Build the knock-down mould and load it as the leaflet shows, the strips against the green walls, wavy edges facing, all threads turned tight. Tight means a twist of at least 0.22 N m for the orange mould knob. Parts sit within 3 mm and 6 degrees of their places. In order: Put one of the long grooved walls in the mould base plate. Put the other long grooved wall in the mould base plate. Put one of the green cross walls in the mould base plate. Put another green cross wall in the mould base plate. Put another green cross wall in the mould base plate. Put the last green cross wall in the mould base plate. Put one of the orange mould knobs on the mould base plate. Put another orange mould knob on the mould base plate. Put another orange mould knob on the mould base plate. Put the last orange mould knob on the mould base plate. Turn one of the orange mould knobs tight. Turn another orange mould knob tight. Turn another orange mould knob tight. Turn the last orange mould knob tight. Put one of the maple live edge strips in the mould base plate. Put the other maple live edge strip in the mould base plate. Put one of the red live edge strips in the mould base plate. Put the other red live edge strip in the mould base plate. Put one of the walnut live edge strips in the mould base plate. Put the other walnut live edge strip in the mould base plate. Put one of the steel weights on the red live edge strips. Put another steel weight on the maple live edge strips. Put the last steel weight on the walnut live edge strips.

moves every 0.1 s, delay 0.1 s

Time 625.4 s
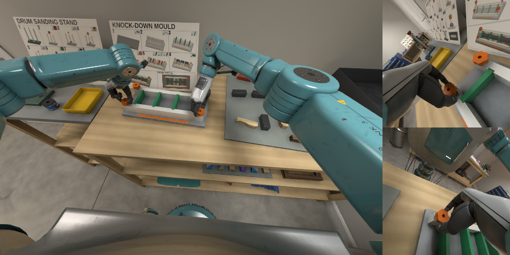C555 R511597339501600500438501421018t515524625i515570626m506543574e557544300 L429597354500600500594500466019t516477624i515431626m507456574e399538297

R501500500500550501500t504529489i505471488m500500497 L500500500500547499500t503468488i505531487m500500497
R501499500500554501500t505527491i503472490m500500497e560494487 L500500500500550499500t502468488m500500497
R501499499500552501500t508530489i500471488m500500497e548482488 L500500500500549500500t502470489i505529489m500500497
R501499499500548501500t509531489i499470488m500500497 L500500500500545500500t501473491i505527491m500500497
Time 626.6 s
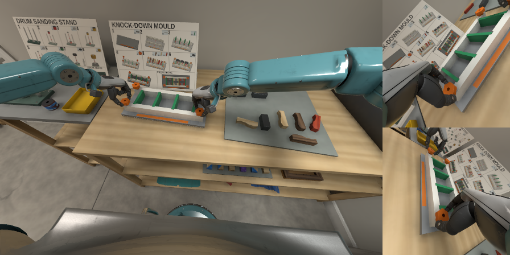C555 R512597338501600499443501582016t518526624i514569625m506544564e591529294 L429597354499600499449499414017t515475624i515431625m507456563e377537275

R498499500500544500500t503519495e471503510 L500500500500542500500t501476493i503524492
R498499500500549500500t503523494i503479494 L500500500500546500500e519515525
R498499501500554499500t504525493i504476493 L500500500500551500500t501478493i504522493
R498500501500557499500t504526492i504476492e449509509 L500500500500554500500t500479494i504521494
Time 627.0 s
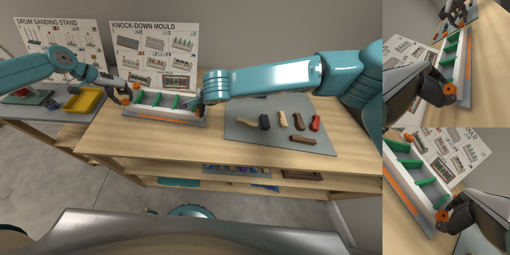C555 R512598338499600500504500600017t517525624i515569625m506545563e580531298 L429597354499600500409499459017t516475624i515432625m507455563e382541281

R498500500500552499500t504525492i503478493 L500500500499550500500
R498499500501532499500t505523493i503481494 L501500499499531500500t500480494i503520494
Rt505521494i503482495
R499499501500503500500t505520495i502483495 Lt500480495
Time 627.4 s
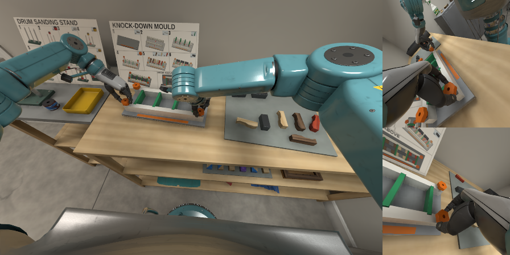C555 R511598338500600500565500576017t515524624i515568625m506545563e564535300 L429598354501600500402501522017t516475624i516432625m507455563e396544294

R499500501500501500500t505518495i502484495
Rt505518496i502485496
Rt504512497i502489497 Lt500486497i501513497
R498499502499497499500t501504500i500497500 L500500500500498500500t500496499i500504499
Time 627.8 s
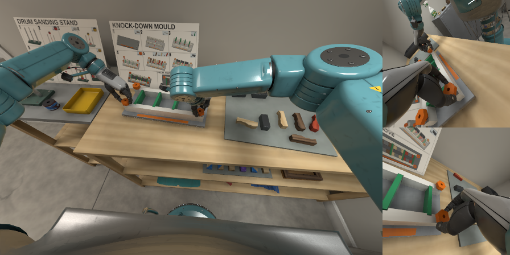C555 R511598338500600501567500574017t515524624i514568625m506545563e564535301 L430598354500600500403500524018t515476624i515432625m507455563e396544295

R498499502499492499500t500499500i500501500 L500500500500491500500t501500500i500499500
R498499502500482500500t500499500i500501500 L499500500500473501500t501501500i501498500
R499500501500473500500t500499500i500501500e521492499 L499500500500456501500t501501500i501498500
R500500500500468500500t501498500i500502500 L499500500500449500500t500502500i500498500e464492463
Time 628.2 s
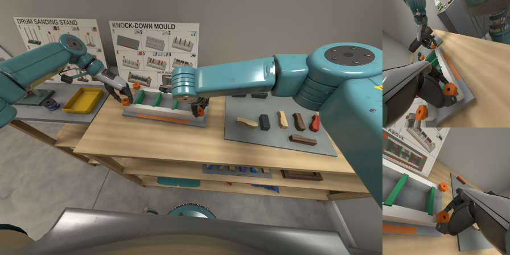C555 R511597339500600500557500582020t514522625i514570626m506545563e566534300 L430598354499600500400499506021t515478625i515430625m507455563e391544291

R501500499499467500500t500497500i500504500 L499500500501449499500t500503500i500498500
R501500500499469500500t500497500i500503500 L500499500501452499500i500498500
R501500500500472500500m500499502 L500499499501456499500
R500500500500474500500t500500499m500499506 L500500500501459500500m500501502
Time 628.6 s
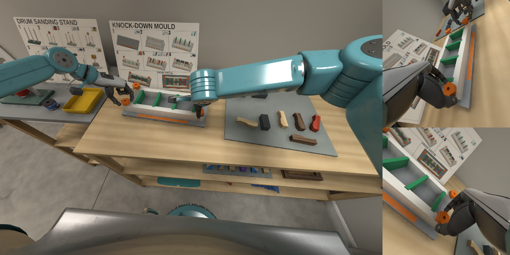C555 R511597339500600500514500599025t515519625i514574626m506545563e577531299 L429597354499600499421499438025t515480625i516427625m507455563e379540277

R500500500500474500500t500501500m500498507e520497494 L500500500500459500500m500501506
R500500500500473501500i501500500m500499507 L500500500500459500500e499506498
R500499501500474501500m500500505 L500499501501459500500t500499500i499500500m499500506e504516504
R501500501500483500500m500501504 L500499501501471500500m499500506
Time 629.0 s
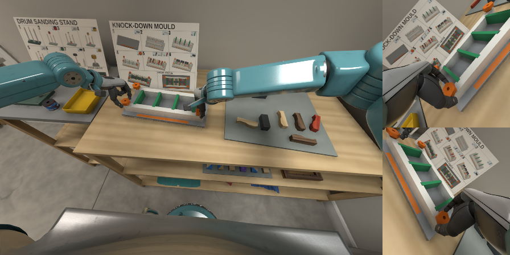C555 R511597339501600500474500597024t515519624i515574626m506543570e586530296 L429597354499600499470499405025t515481625i516426625m507456567e377540274

R501500500500493500500
L499500500
L499501500500500500500m500500502
Rt500502500i500498500 Lt500498500i500502500
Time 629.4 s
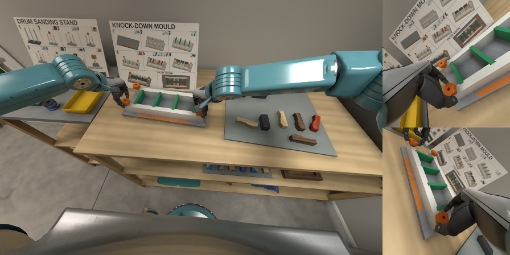C555 R511597339501600500459500591024t515520625i515574626m506544574e589530295 L429597354499600500495500400024t515480625i515426625m506456573e378543276

Rt500506500i500494500 Lt500494500i500506500
R500501500499501501500 L500501500
R501501500499502501500t500503499i500498499 L500501500500501499500t500498500i500503500
R500500500500503500500t501512497i501489497m500500499 L500501500500502499500t501489497i502511497m500500499
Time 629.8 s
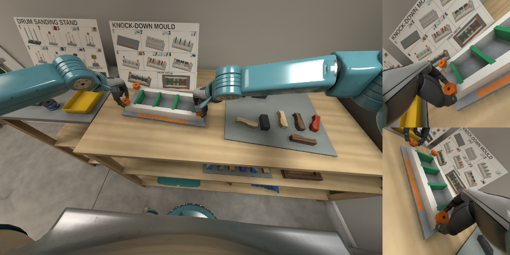C555 R511597339500600500460500592020t515522625i515570626m507544574e589530295 L429597354500600500495500400019t515477625i515429626m506457574e378543276

R500500500500514500500t502522494i503480494m500500497 L500501500500514500500t502477493i503523493m500500497
R500500500500529500500t503533488i504470488 L500501500500529500500t503470489i504530489
R500500500500539500500t505537485i505466485m500500497e472501509 L500500500500538500500t502470489m500500497
R500500500500543499500m500500497 L500500500500541500500i506530489m500500497
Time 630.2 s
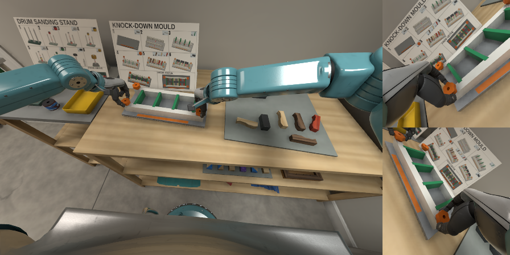C555 R511598339499600499481501598016t514524624i514568625m507544571e586532296 L429598354500600500474499403016t516474624i514431625m506456572e377543274

R500500500500543499500t506535487i506468487m500500497 L500500500500542500500t500472490i505529489m500500497
R500500501500543499500t506532488i504470488m500500497e462506507 L502500499500543499500t500474491i502528490m500500497
R501500500500543500500t508528490i503473490m500500497 L502500499500543500500t503469488i497534486m500500497
R501500500500543499500t509524493i502478493m500500497 L500500500500542500500t502471489i504531488m500500497
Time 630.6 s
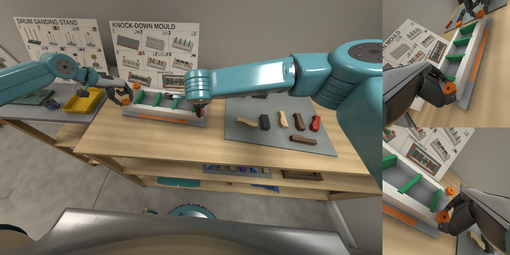C555 R511597339499600500542501591016t510525624i516568625m507544568e571533300 L429598354500600500424500435016t516474624i516431625m506456568e378544276

R501500499499530499500t511520495i501482495m500500497 L501499499500530500500t498474491i503528490m500500497
Rt512518496i500485496m500500497 Lt494477493i504525492m500500497
Rt513516497i500487497m500501498 L501499498500504500500t492480494i504523493m500499498
Rt514514497i500488497 Lt492481495i504521494
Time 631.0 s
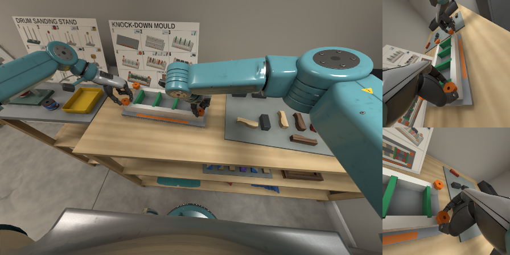C555 R511597338500600499575501566016t508525624i517568625m507544564e561536300 L429597354500600500405500470015t523473624i514431625m506456564e384546282

R500500499500501500500t514516496i500486496 Lt491483495i504520494m500499499
Rt513518496i501485496 Lt491484495
Rt511517496 L501500499t494487497i503516496
R500500499500499500500t504507499i500494499e500496500 L500499501501498501500t498494499i500506499
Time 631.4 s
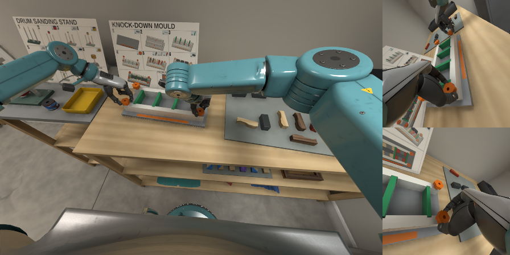C555 R511597338500600500575500567017t511524624i516568625m507545563e561536301 L429597353501600499404500471016t520474624i515431625m506455563e384546283

R500500499501496500500t499500500i499500500 L500499500501496501500t503500500i499499500
R500500499501483500500t499499500i500501500 L500499500501494501500t502500500i499498500
R500500500500467500500t500498500i500501500 L500499500500492500500t502501500i500498500
R500500500500456500500t499497500i500501500e538490496 L500499500500489500500t501502500i500498500
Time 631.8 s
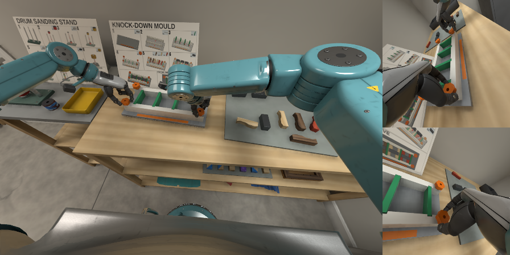C555 R511597338500600501567500575019t511523624i516571626m507545563e564534301 L430597353500600500406500466019t521476625i514429625m506455563e383546281

R500500500500451500500t500496500i500503500 L500500500500486500500t501503500i500496500
R500500500500449500500e543492491 L500500500500484500500i500497500
R500500500500448501500t501498500i500501500m500499502 L500501500500484500500t497503500i500499500m500501505
R500499500500449501500t503500500m500499505 L500500500501484500500t495502500m500502507
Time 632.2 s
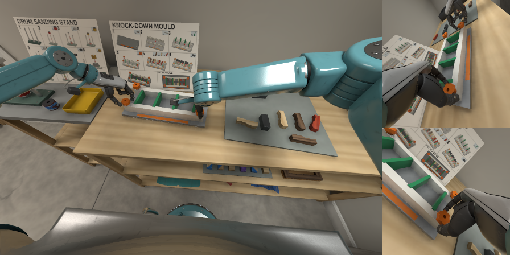C555 R511598338501600500504500600024t510520624i516573626m507545563e580531298 L430597353500600500414500449024t522478625i514425625m506455563e380545278

R501499500500451501500t503500500i499500500m500498507e528494489 L500499500501485500500t495501500i501501500m500502508
R500499501500465501500t503500500m500499507 L500499500500490500500m500500506
R500499502500485501500m500500506 L499500500500496500500t498500500m500499504
L499501500500499500500
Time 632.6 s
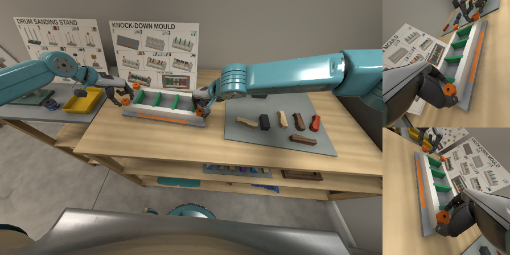C555 R511597338500600500441500581024t513519624i516573626m507543570e591529294 L430597354500600500426500433024t517480625i515426625m506457571e378544276

R500500501500500500500t501500500 Lt499500500m500500502
Lm500500501
Rt501501500i500498499m500500501 Lt499498500i500501500
R500499500t501505500i500494499 Lt499494500i500505500
Ri500495500 L500501501
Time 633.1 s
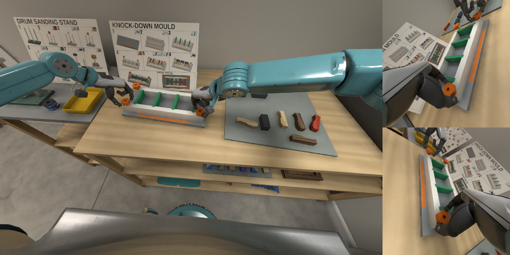C555 R511597338500600500439500579024t515519624i515573625m507543574e592529294 L429597353500600500427500432024t516480625i515426625m506457574e378544275

Rt500504500 Lt500495500i500505500
R500500501500501500500t501508498i501492498m500500499 L500500501500502500500t501490498i501509498
R500500501500508500500t502523493i503477492m500500497 L500500501500508500500t502475492i503523493m500500497
R500500500500517500500t504536486i506465485 L500501500500517500500t503466486i504532487
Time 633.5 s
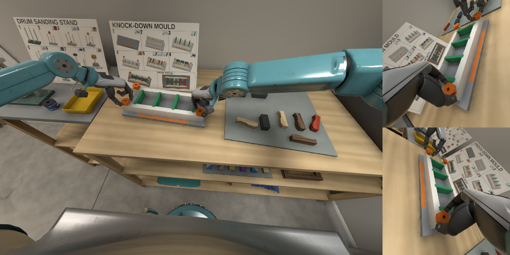C555 R511597339500600500440500580018t515523624i515569625m507543574e592529294 L429597354500600500426500433018t515476625i515430626m506457574e378544276

R500500500500524500500t504538485i506465484m500500497 L500500500500523500500t502469488i504529489m500500497
R501499500500526500500t506539484i507464483m500500497 L501500500499527500500i499530488m500500497
R501499501500527500500t508537486i506466485m500500497e484500506 L501499502500527500500t502466485i494532485m500500497
R502500501500527500500t511533488i505468487m500500497 L499499504501526500500t503466486i502532486m500500497e515500518
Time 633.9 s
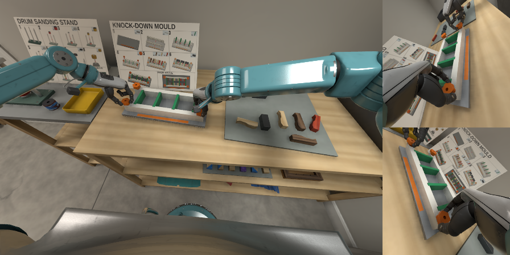C555 R511597339500600500466500594015t509525623i515568625m507543570e588531296 L430598353500600499409500458014t517473624i518432625m506457570e382546280

R502500501500520499500t513529490i503472489m500500497 L498499505501519500500t501471489i504527490m500500497
R502500500500510499500t515524493i500478492m500500497 Lt497476492i501523492m500500497
Rt517520495i501483495m500500497 Lt494480494i501520494m500500497
Rt516516497i502487497m500500497 Lt493483495i501517495m500500497
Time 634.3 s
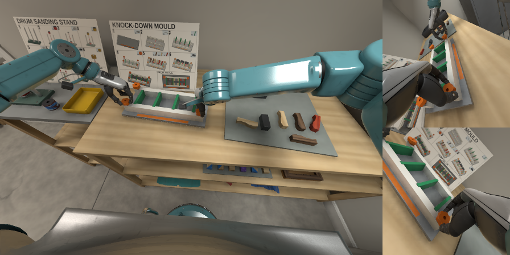C555 R510597339499600501492499600015t506525623i515567625m507543566e583531297 L430598353500600499401500484013t522472624i517432625m506456566e386546285

Rt513513498i501489498m500501498 L500499503501500500500t494487496i501514496m500499498
R501500500t504506500i499495499m500501500 Lt497494499i500506499m500499500
Rt497500500i499499500m500500502 L499498503t501500500i501500500m500500502
R501500500t497499499i499500499 Lt501500500i500499500
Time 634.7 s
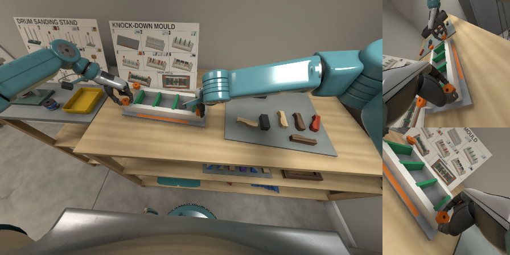C555 R511597339500600501492499600017t510524624i516569625m507544564e583531297 L430598353500600499401500484015t522474624i515432625m506456564e386546285

R500499500t498499499i500501499 Lt500501500i500499500
Rt499498499i500501499 Lt499502500i500498500
Rt500496500i500503500 Lt498503500i500497500
R500496500t504494501i500506501m500499504 L500495501t495508500i500493500m500501504
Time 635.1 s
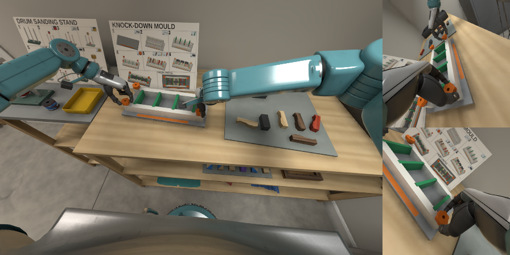C555 R511597338500600500493500600020t507522623i515571625m507544565e583530297 L429597354500600500401500484018t524476624i516429625m506456565e386546285

R500491500t506496501m500500506 L500490500t493507500i499495500m500500506
R502487500t506498501i500502501m499500506 L500485499t494504500i499499500m500500506
R506487500t504500500i500499500m499500505 L500483499i500501500m500500505
R514490499500501500500m500500503 L500478500500495500500t498499500m500500503
